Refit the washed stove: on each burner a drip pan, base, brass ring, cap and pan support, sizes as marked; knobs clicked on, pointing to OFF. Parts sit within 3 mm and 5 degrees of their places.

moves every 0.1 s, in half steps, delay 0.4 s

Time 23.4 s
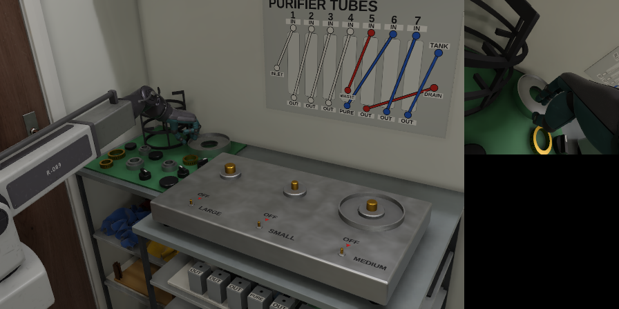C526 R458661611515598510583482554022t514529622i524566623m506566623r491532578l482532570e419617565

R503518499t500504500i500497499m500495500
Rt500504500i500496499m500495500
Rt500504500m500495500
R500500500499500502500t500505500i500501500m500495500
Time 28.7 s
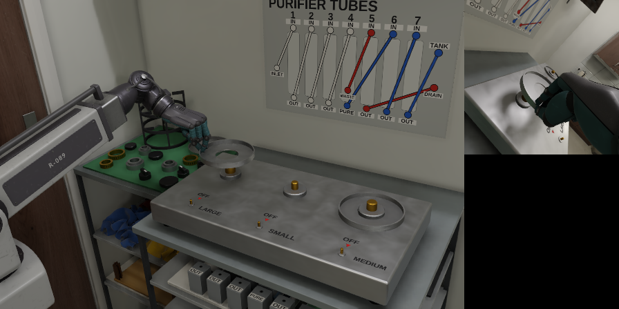C526 R475640542526596491590472468000t515542621i523554621m506552622r492528565l483531557e421606533

R503520499
R505510498
R508504498
R508502498503500504500
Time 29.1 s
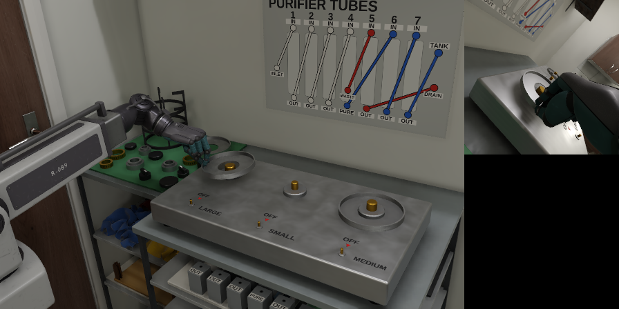C526 R475651545533593488588465469000t515542621i523554621m506552622r492528565l483531557e419616535

R508502498502500508500
R505504498503500511500
R503504499503500511500
R502504501502500508500
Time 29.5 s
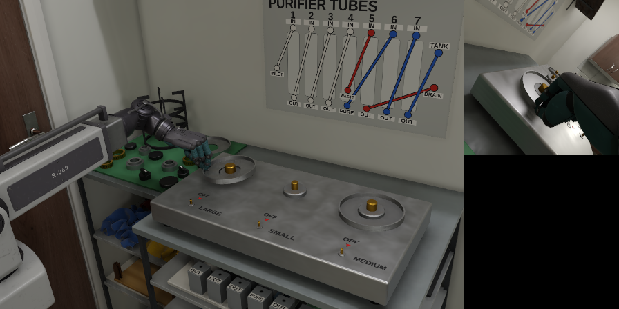C526 R476654545533594489588465469000t515542621i523554621m506552622r492528565l483531557e421617534

hold
hold
R502498501t505531481i497482492m498481488
Rt501511495i499494498m500493497r500500499l501500500
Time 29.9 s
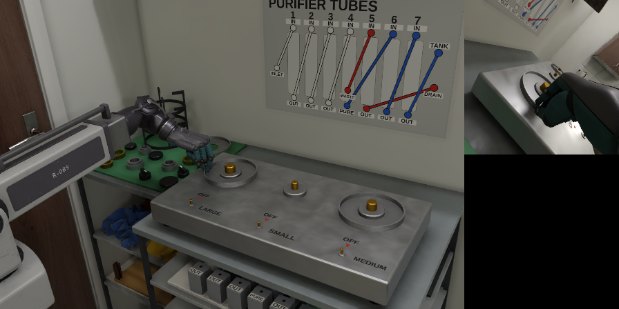C526 R477654544526596491591473468000t515542621i523554621m506552622r492528565l483531557e423615534

R503498499t500499500i501500500m500501500r500500501l501500500
R503496499i501500500r499500500l500500501
R502482501i500501500m499501499r500500499l500500501
R501468503t500500499r500500499
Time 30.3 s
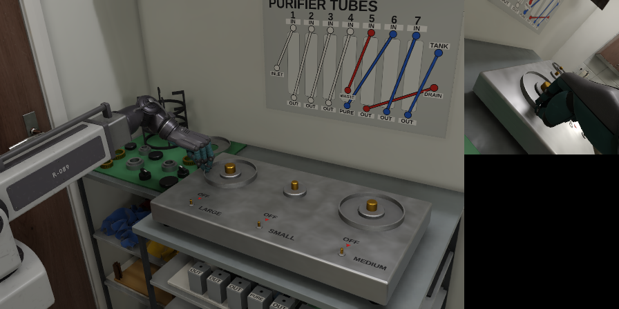C526 R477654545525596491591473468000t515542621i522554621m507552622r492528565l483531556e423615534

R497454514500494500500t500498499i499502500m500502499
R492450532501488503500t500493500i500506502m500507500r500500503l500500503
R483462557501478503500t500490501i500509501m500510499r500501506l500500505
R479480577501470503500i501508501m500509500l499501510
